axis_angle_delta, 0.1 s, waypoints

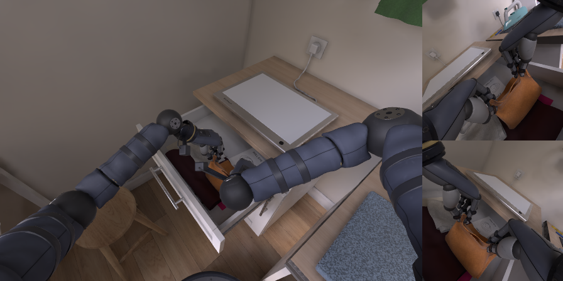R 451 -81 791, 19 8 -98, 84 -52 12, 0, tips 14 44 125, 23 53 127, 1 50 127, -13 47 122, -28 49 110. L 535 -9 784, -9 -12 -99, -30 95 -9, 0, tips 14 -45 122, 21 -56 126, 4 -54 125, -13 -49 122, -27 -51 110. Base. Head 0 50. Camera 127 1 1368, 64 0 -76, 0 -100 0

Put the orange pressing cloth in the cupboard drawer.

right position: 1.6 -2.3 -2.2; rotation: 0.85 0.53 0.00 5.4; thumb: 0.5 3.2 -1.5; index: -0.4 -2.1 -0.9; middle: 0.3 -1.2 -0.6; ring: 0.0 0.1 0.0; little: 0.0 0.1 0.0
left position: 1.4 -1.9 -2.0; rotation: 0.82 0.56 0.08 8.5; thumb: 0.4 -2.0 -1.0; index: -0.1 1.7 -0.7; middle: 0.0 0.7 -0.3; ring: 0.0 -0.1 0.0; little: 0.0 -0.1 0.0
base: 0.0 0.0 0.0
head: 0.0 -0.2
